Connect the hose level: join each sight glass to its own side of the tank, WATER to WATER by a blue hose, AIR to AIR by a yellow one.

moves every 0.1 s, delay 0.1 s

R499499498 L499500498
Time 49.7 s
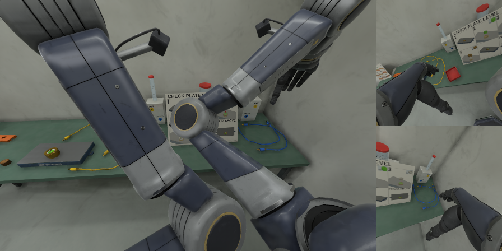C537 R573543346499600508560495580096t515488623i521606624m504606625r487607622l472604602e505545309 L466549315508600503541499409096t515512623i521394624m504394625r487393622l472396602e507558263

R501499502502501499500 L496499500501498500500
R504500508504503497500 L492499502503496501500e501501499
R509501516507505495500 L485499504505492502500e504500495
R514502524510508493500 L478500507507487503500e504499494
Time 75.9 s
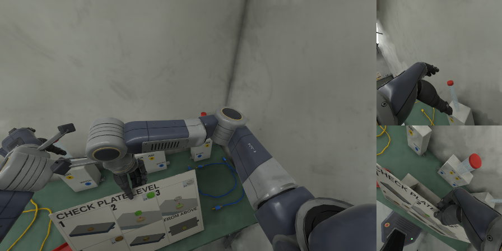C537 R458603293515591461466542584000t516540624i522552626m504551624r488550621l473549608e530559322 L383578324466573560578557475096t515512623i521394624m504394625r487393622l472396602e385601233

R510498471499501500500e495494498
R510499471e495488497
R510501474e497484497
R506506485
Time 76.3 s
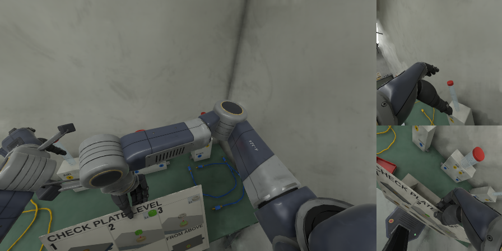C537 R462603281515591461467542585000t516540624i522552626m504551624r488550621l473549608e528553321 L383578324466573560578557475096t515512623i521394624m504394625r487393622l472396602e385601233

R502512497
R499513509
R496511518
R495509519
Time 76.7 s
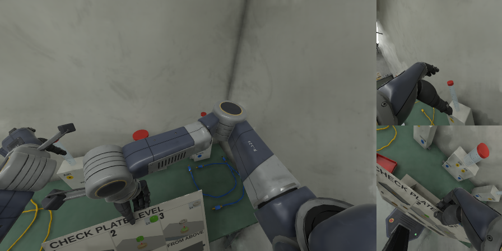C537 R462609281515591460467542584000t515540624i522551626m504551624r488550621l472549609e528554322 L383578324466573560578557475096t515512623i521394624m504394625r487393622l472396602e385601233

R496508515t504538478m501495498l501499500
R498505511
R499503506r501494497l502497499
R500502503
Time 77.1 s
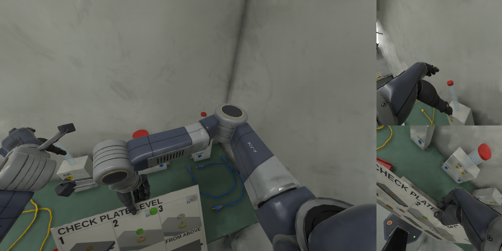C537 R460612287515590460467543584000t515540624i522551626m504552624r488551622l472550609e530557322 L383578324466573560578557475096t515512623i521394624m504394625r487393622l472396602e385601233

hold
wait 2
Rt501521492i498487495m500497499r500497499l501498499
Rt501500500i500499500m500499500r500499500l500501500
Rt500499500i500501500m500502500r500502500
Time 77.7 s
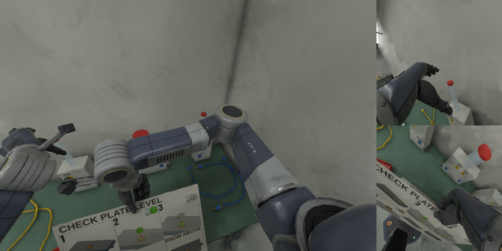C537 R459612288515590460467543584000t515539624i521552626m504552625r487551622l472550609e531557322 L383578324466573560578557475096t515512623i521394624m504394625r487393622l472396602e385601233

Rt500498500i501503500m500503500r500503500l500502500
Rt500498500i500504500m500504500r500504500l500504500
Rt500494499i500512500m500508500r500511500l499511500
Rt500487499i501520498m500512500l500517500
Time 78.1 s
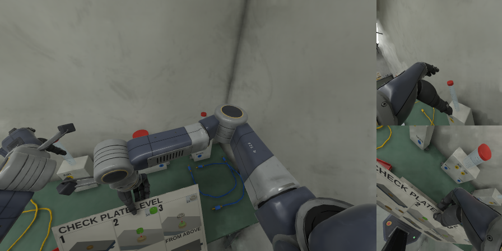C537 R459612288515590460467543584004t515535625i521553626m504556625r487555622l472554609e530557322 L383578324466573560578557475096t515512623i521394624m504394625r487393622l472396602e385601233

Rt500491500i500517497r500509499l500513500
Rt500496501i500507499m500506501r500507500l501508500
Ri499499501
R501497500t500501500
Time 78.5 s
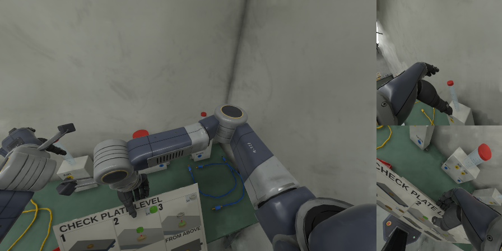C537 R459612288515590460467543584028t515525625i521570625m504567625r487567621l472569609e530557322 L383578324466573560578557475096t515512623i521394624m504394625r487393622l472396602e385601233

R500494501
R500489504i500499500e501490499
R499483506e501489499
R500479502e501489499
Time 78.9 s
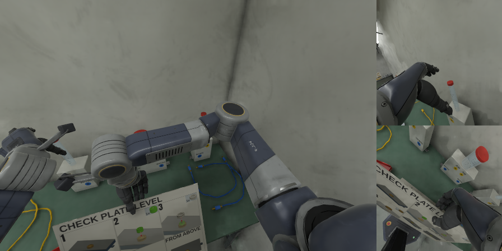C537 R459609290515591460467542584026t515526625i521568625m504567625r487568622l473570609e531555322 L383578324466573560578557475096t515512623i521394624m504394625r487393622l472396602e385601233

R503479492e498490498
R506479484
R508481478
R508484478
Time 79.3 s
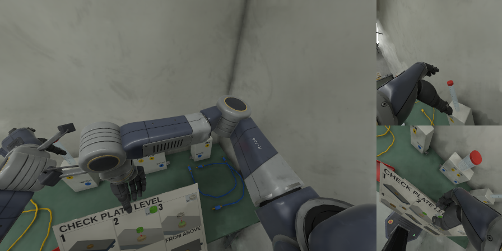C537 R460599286515591460467542584026t515526625i521567625m504567625r487568622l473570609e530550321 L383578324466573560578557475096t515512623i521394624m504394625r487393622l472396602e385601233

R506489484
R504493491
hold
hold
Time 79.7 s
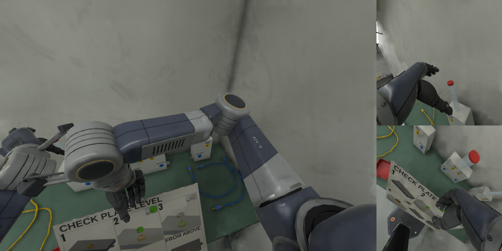C537 R462595280515591460467542584026t515526625i521567625m504567625r487568622l473570609e528547320 L383578324466573560578557475096t515512623i521394624m504394625r487393622l472396602e385601233

hold
hold
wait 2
Rt500496501i500506502m500497498r500499499
Rt499484502i498518502m501484486r501488493l501494498
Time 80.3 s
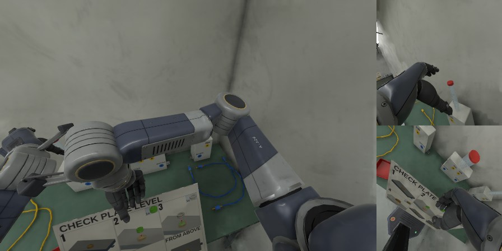C537 R462595280515591460467543584026t515526625i521567625m504567625r487568622l473570609e528548320 L383578324466573560578557475096t515512623i521394624m504394625r487393622l472396602e385601233

Rt500472501i496529500m501479469r502477477l505477488
Rt500468498i495529497m501483459r502475458l507469468
Rt500478496i496519496m501493467r502487455l505478460
Rr501496475l500495468
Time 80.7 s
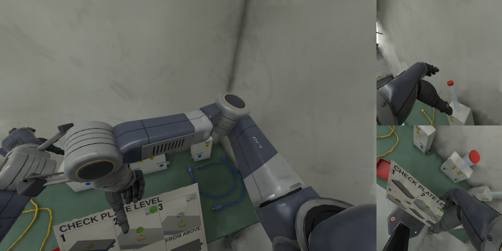C537 R462595280515590460467543584062t515495625i516601625m505544586r490540585l479540585e528548320 L383578324466573560578557475096t515512623i521394624m504394625r487393622l472396602e385601233

Rm501500493l500500485
Rt500498500r500500498l500501493
Rm500500499r500501496
hold
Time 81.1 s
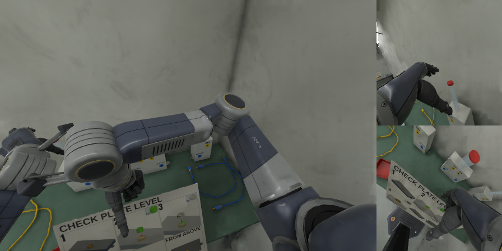C537 R462595280515591460467543584072t515487623i515605624m506544574r490539569l479539561e528548320 L383578324466573560578557475096t515512623i521394624m504394625r487393622l472396602e385601233

R502500500t500504501i500496501
R503503507501502501500t500512502i500489502
R504507517501504501500t500514501i500488501
R506513530501508502500t500512501i500487495e523507507
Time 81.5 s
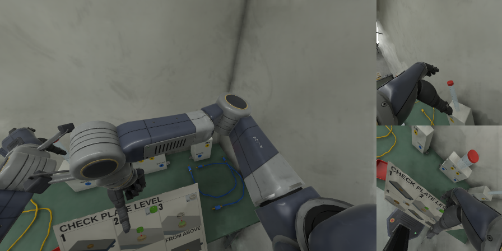C537 R462597283514591461469542585061t515494624i515597626m506544574r490540566l479539560e529548321 L383578324466573560578557475096t515512623i521394624m504394625r487393622l472396602e385601233

R509517541501512504500i500489490e532509508
R512520545502514505500i501488483e534513507
R513521545503515506500t500500497i501490487e533514505
R514521543503516506500t500504492i501490493e532513503
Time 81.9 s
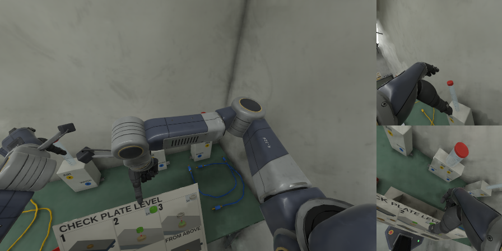C537 R465605301501592461483539591042t515504625i516579611m506544574r490540566l479539560e541552324 L383578324466573560578557475096t515512623i521394624m504394625r487393622l472396602e385601233

R514520540504517505500t501509485i501492499
R514520538504517505500t501510484
R515520536504517505500t501510489
R516520534505517504500t501510495
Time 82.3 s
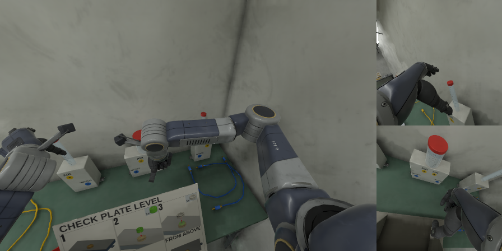C537 R470614319484593467504534594026t516515609i517570608m506544574r490540566l479539560e554558324 L383578324466573560578557475096t515512623i521394624m504394625r487393622l472396602e385601233

R515519532506517504500t500503500i501497499e515509499
R515519530506518504500t500505499i502491497m500500498r500500498l500500498e512507499
R515518528506517503500t500502500i500501500m501500500r499500500l500500499e510509498
R515519527506517503500t500502499i499502501m500500501r500500501l500500501e507511499 Le500501503
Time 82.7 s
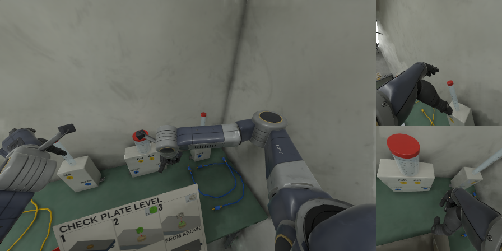C537 R476623334472594481527527592016t516523607i518564606m506544573r490540565l479539559e561563324 L383578324466573560578557475096t515512623i521394624m504394625r487393622l472396602e385601232

R515519527506517502500t501501500i499505501m500500501r500500501l500500501e505509499
R515519526506517502500
R515519524506517502500t500501500i500501500
R515519522506517501500
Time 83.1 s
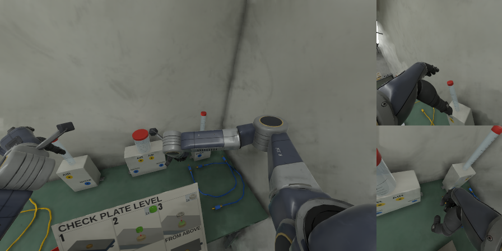C537 R482631347465594497550521584017t517525606i517569607m506544574r490540566l478539560e564567323 L383577324466573560578557475096t515512623i521394624m504394625r487393622l472396602e385601233

R515519521506517500500
R515520520507517500500e492510500
R515520519507517500500
R515521517506517500500
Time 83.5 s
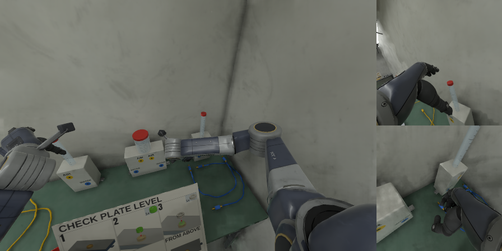C537 R489641358467593516570514570016t517525606i517569607m506544574r490540566l478539560e562573323 L383578324466573560578557475096t515512623i521394624m504394625r487393622l472396602e385601233

R516523515506517499500
R516523512506517498500
R516524508506517498500e485516498
R516527501506517497500e484518497
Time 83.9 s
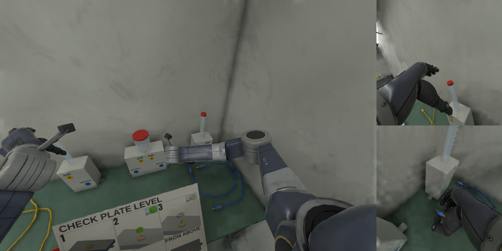C537 R495650364473592530585508553016t517525606i517569607m506544574r490540566l478539560e558580322 L383578324466573560578557475096t515512623i521394624m504394625r487393622l472396602e385601233

R516529495506516497500e487526493
R512524491504512498500e493530490
R508516489502507499500e497524491
R504508492501503499500e499514494
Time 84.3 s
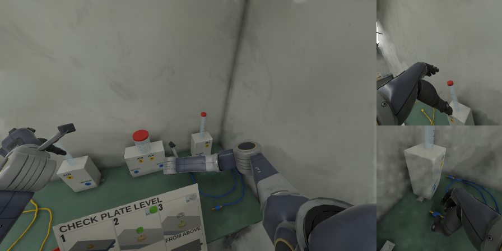C537 R502663363486590542595501531016t517525606i517569607m506544574r490540566l478539560e554591319 L383578324466573560578557475096t515512623i521394624m504394625r487393622l472396602e385601233

Re499505498
R500500499
hold
R501501500
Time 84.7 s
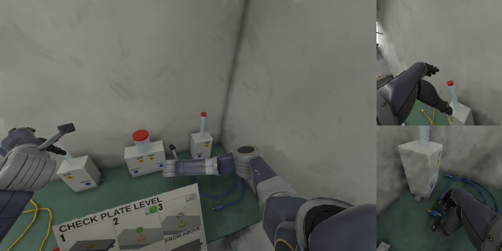C537 R502664362487589543595500530016t517525606i517569607m506544574r490540566l478539560e554594318 L383578324466573560578557475096t515512623i521394624m504394625r487393622l472396602e385601233

R502508502e499509496
R503517504500501501500e498517491
R503522504e496521489
R502522502t500504500i500496500e495520489
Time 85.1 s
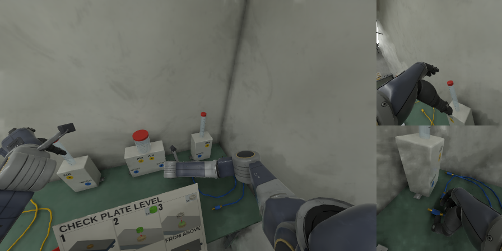C537 R503670364487589543596500529016t517525606i517569607m506544574r490540566l478539560e553598316 L383578324466573560578557475096t515512623i521394624m504394625r487393622l472396602e385601233

R502516500501500500500t500505500i500495500e495514492
R501510500t501504500
Ri501495500
R501501499t500501500i500495500
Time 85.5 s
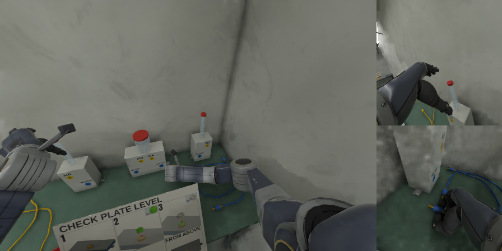C537 R503676364487589544596500529009t517530606i518564607m506543574r490540566l478539560e552604312 L383578324466573560578557475096t515512623i521394624m504394625r487393622l472396602e385601233

Rt500502500i501495500
Rt500503500i501495500
Rt500504500i500501500
Rt500502500
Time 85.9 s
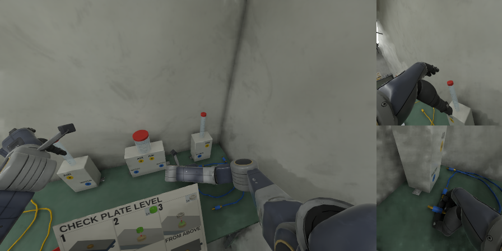C537 R503676364487589543596500529004t518532606i519559608m506543574r490540566l478539560e552605312 L383578324466573560578557475096t515512623i521394624m504394625r487393622l472396602e385602233

Rt500506497i501492496m500500499r500500499l501500499
Rt501514492i503483491m500500497r500500497l501500497
Rt502520487i504479486m500500497
Rt502516491i503485491m500500497r500500497l501500497
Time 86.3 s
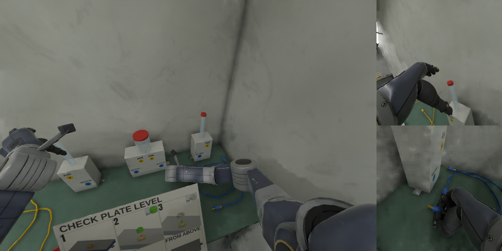C537 R503677364487589543596500529001t518534605i519557607m506544572r490540564l479539558e552605312 L383578324466573560578557475096t515512623i521394624m504394625r487393622l472396602e385601233

R501498499t501512494i501489494m500500497r500500497
R501494499t501507497i501492497m500500497r500500497l500500498
R500489499i502492496m500500497r500500497l500500498
R499481499500499500500t501508496m500500497r500500497l500500498
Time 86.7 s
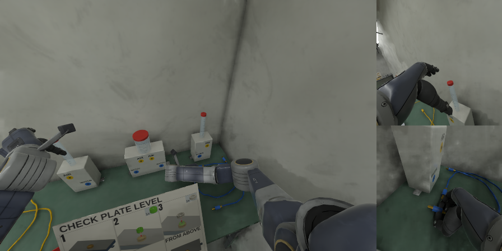C537 R503676364487589543596500529001t518534606i518558607m507544568r490540561l479539555e552604312 L383578324466573560578557475096t515512623i521394624m504394625r487393622l472396602e385601233

R498474499500497500500
R497473497499493499500m500500497r500501498l500501498e509486508
R493476494499489499500
R491477494499486499500
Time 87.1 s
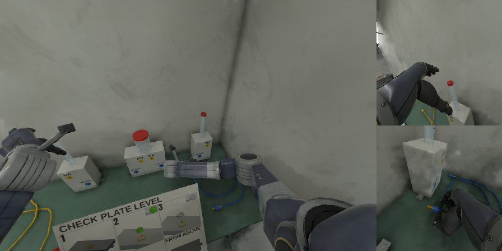C537 R501664363484590541593500537002t518534606i519558608m507544564r490540558l479540552e556600314 L383578324466573560578557475096t515512623i521394624m504394625r487393622l472396602e385601233

R489478494499485499500m500501499r500501499l500501499
R489480493499484499500
R489480492499483499500e509485505
R489480492499483499500r499501499l500501499e509483506
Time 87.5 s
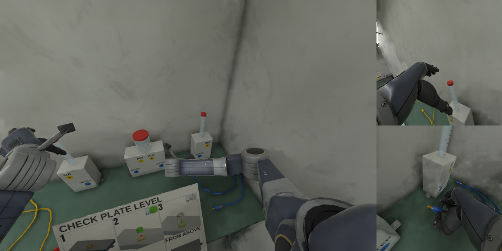C537 R496655360476591535582499558002t518534606i519558608m507545563r490541557l478541551e560595316 L383578324466573560578557475096t515512623i521394624m504394625r487393622l472396602e385601233

R488480493498484499500
R488480493498484499500
R488479493499483499500
R489479493499484499500
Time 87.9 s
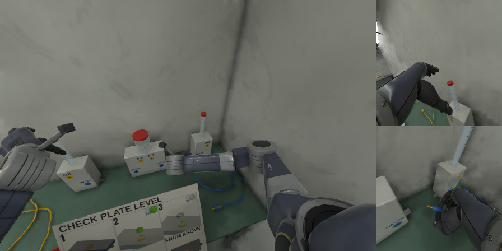C537 R490646357470592526564499577002t518534606i519558608m507545563r490542556l478542551e564588319 L383578324466573560578557475096t515512623i521394624m504394625r487393622l472396602e385601233

R489481493498485499500e506485503
R492486495499488500500e504485503
R496491497500493500500e504492501
R498495498500496500500
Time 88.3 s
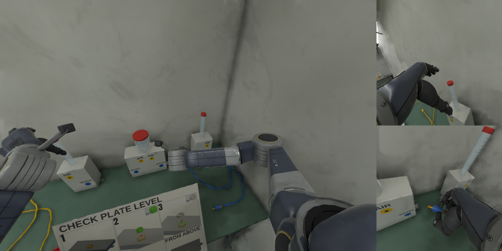C537 R486639354467593518548500588002t518534606i519558608m507545563r490542556l478542551e567582320 L383578324466573560578557475096t515512623i521394624m504394625r487393622l472396602e385601233

hold
hold
hold
B500501500
B500505500
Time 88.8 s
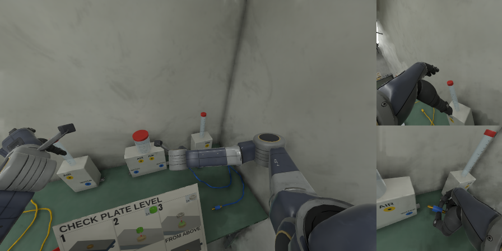C537 R485639354466593517545500589002t518534606i519558608m507545563r490542556l478542551e567582320 L383578324466573560578557475096t515512623i521394624m504394625r487393622l472396602e385601233

B500511500
B499518500
B499523500
B499528500
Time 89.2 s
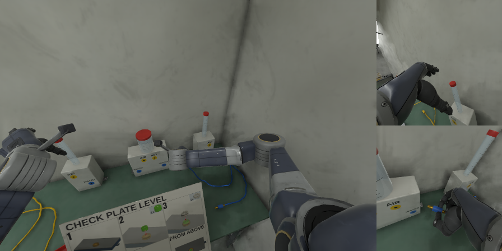C537 R485639354466592517546500589002t518534606i519558608m507545563r490542556l478542551e568581320 L383578324466573560578557475096t515512623i521394624m504394625r487393622l472396602e385601233

B499534500
B499539499
Rt502507496r500501500 B499543499
B499547500
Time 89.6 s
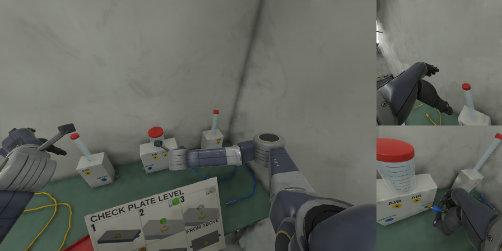C537 R485639354466592517546500589002t518534606i519558608m507545563r490542556l478542551e569582320 L383578324466573560578557475096t515512623i521394624m504394625r487393622l472396602e387601233

B499551500
B499555500
B498558500
B498561500
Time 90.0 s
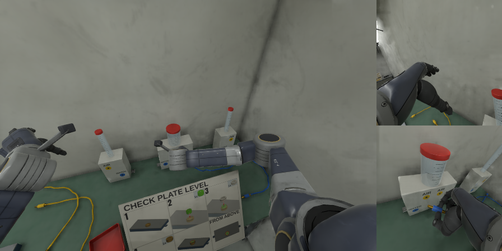C537 R485639354466593517546500589002t519534606i519558608m507545563r490543556l478542550e570582321 L383578324466573560578557475096t515512623i521394624m504394625r487393622l472396602e388601233

B498563499
B499565499
B499566500
B498567500
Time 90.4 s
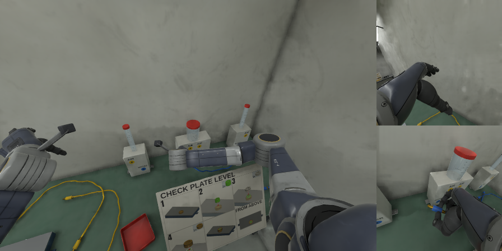C537 R485639354466593518546500589002t519534605i519558608m507545563r490543556l478542550e571582321 L383578324466573560578557475096t515512623i521394624m504394625r487393622l472396602e389601234

B498567499
B498567499
B498566500
B498564500
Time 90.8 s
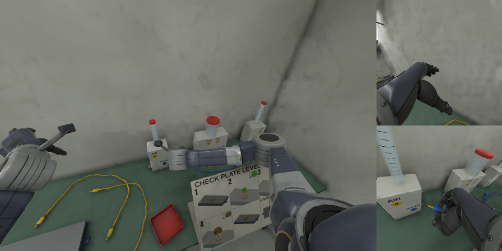C537 R485639354466593517546500589002t519534605i519558608m507545563r490543556l478542550e571582321 L383578324466573560578557475096t515512623i521394624m504394625r487393622l472396602e389601234

Rt501507497i501491494 B498562500
B498560500
B499557500
B499554499
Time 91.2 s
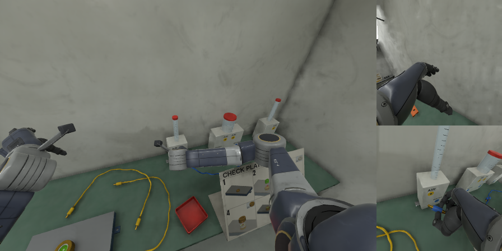C537 R485639354466593518546500589002t519534606i519558607m507545563r490543556l478542550e571582321 L383578324466573560578557475096t515512623i521394624m504394625r487393622l472396602e389601234

B499551499
B499547500
B499542500
B499537500
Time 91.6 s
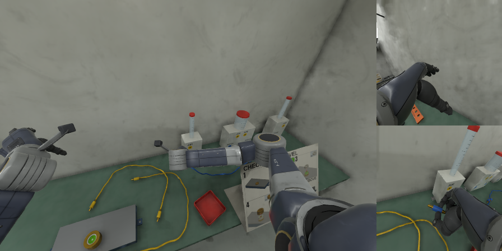C537 R485639354467593518546500589002t519534606i519558607m507545563r490543556l478542550e568582320 L383578324466573560578557475096t515512623i521394624m504394625r487393622l472396602e386601233

B499532500
B499526500
B499521500
B500516500
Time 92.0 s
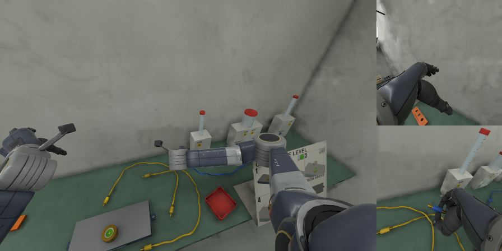C537 R486639354467593518546500589002t519534606i519558607m507545563r490543556l478542550e569582320 L384578324466573560578557475096t515512623i521394624m504394625r487393622l472396602e387601233

B500510499
hold
hold
hold
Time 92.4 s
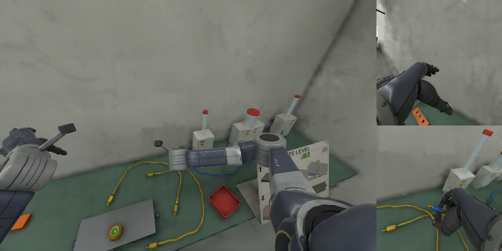C537 R486639354467593518546500589002t519534606i519558607m507545563r490543556l478542550e568582320 L384578324466573560578557475096t515512623i521394624m504394625r487393622l472396602e386601233

hold
hold
hold
hold
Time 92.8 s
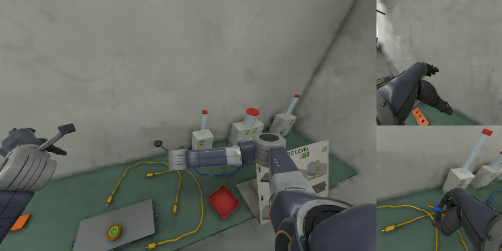C537 R485639354466593517546500589002t519534606i519558607m507545563r490543556l478542550e567582320 L383578324466573560578557475096t515512623i521394624m504394625r487393622l472396602e385601233

hold
hold
hold
hold
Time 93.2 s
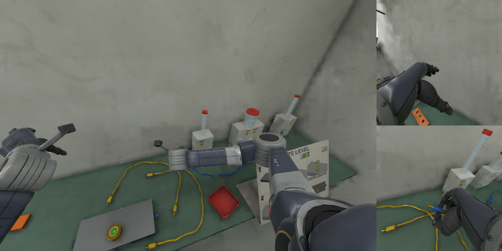C537 R485639354466593517546500589002t519534606i519558607m507545563r490543556l478542550e567582320 L383578324466573560578557475096t515512623i521394624m504394625r487393622l472396602e385601233

hold
R501499499
R503496500500503500500
R507495501501506500500
R517500504501509499500
R529506507501513499500e508505496
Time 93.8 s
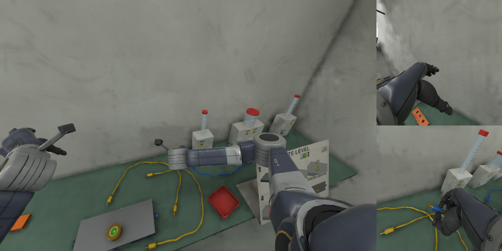C537 R487638354467592519549499587002t520534606i519558607m507545563r490543556l478542550e567582320 L383578324466573560578557475096t515512623i521394624m504394625r487393622l472396602e385601233

R536513510502516499500e511506495
R539518512502516499500e512509493
R540521512502516498500e513511492
R540522512502515498500e511511492
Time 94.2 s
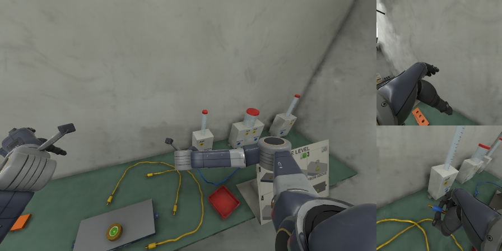C537 R501643360474592528567497574002t520534606i519558607m507545563r490543556l478542550e573585317 L383578324466573560578557475096t515512623i521394624m504394625r487393622l472396602e385601233

R539522512501515498500e510510492
R538522513501515498500e508511492
R538523514501514498500e506511493
R537524514501514498500t499507497e503511494
